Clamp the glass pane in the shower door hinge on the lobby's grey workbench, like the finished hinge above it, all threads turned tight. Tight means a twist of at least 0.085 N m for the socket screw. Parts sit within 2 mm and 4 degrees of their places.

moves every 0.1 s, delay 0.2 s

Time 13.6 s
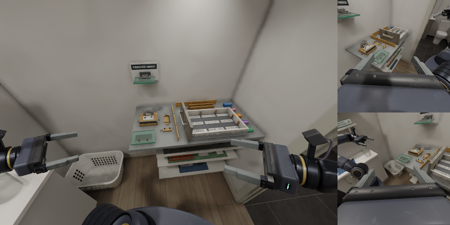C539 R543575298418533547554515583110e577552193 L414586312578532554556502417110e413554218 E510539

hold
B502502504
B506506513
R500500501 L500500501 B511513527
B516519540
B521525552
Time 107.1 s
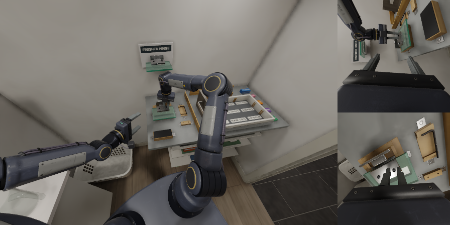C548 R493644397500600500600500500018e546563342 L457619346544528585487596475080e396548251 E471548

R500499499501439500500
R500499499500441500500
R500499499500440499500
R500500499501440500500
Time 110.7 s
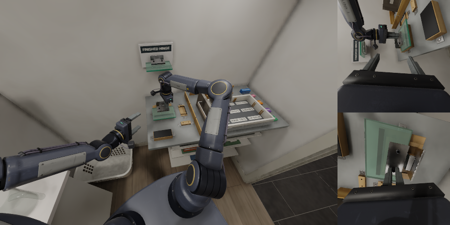C548 R493644396500600500476500597009e551571346 L457619346544528585487596475080e396548251 E471548

R500499499501560500500
R500499499501559500500
R500499499501560500500
R500499499500560500500
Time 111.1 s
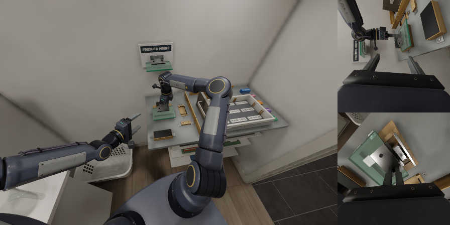C548 R493644397500600500558500582009e549567344 L457619346544528585487596475080e396548251 E471548

R500499499500559500500
R500499499500559500500
R500499499501560500500
R500499499501559500500
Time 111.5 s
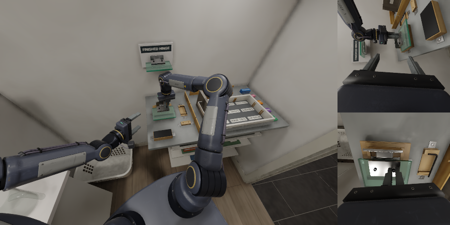C548 R493644397500600500600500499009e545563342 L457619346544528585487596475080e396548251 E471548

R500499499500560500500
R499499499500560500500
R499499499500560500500
R499499499500560500500
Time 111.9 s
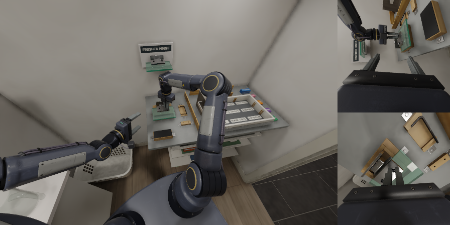C548 R493644397500600500564500423009e541560340 L457619346544528585486596475080e396548251 E471548

R499499499500559500500
R499499499501559500500
R499499499501560500500
R499499499500559500500
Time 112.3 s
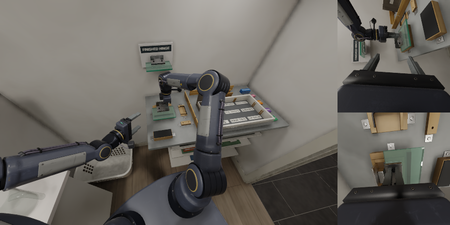C548 R493645397500600500495500400009e537557338 L457619346544528585486596475080e396548252 E471548

R499499499500556500510
R499499499500536500509
R499499499501515501500
hold
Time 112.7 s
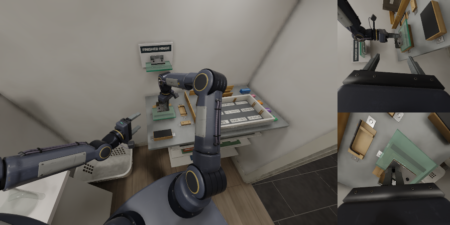C548 R493645397501600500430500429009e533555337 L457619346544528585487596475080e396548252 E471548

R501499498500500500500
hold
R500499499500495500500
R500500499500476500500
